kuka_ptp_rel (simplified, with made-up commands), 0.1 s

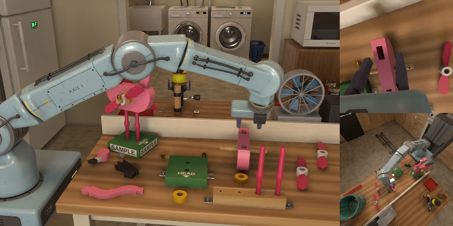R joints -3 57 10 52 1 78 72, 740 184 110, 3 50 -86, 100 -7 0, 47. Torso joints 441. Base. Camera 596 -772 518, -11 92 -37, 99 11 -1

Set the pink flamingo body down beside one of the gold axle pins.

PTP_REL {A1 0.66, A2 -0.91, A3 0.10, A4 1.21, A5 0.11, A6 -0.06, A7 -0.53}
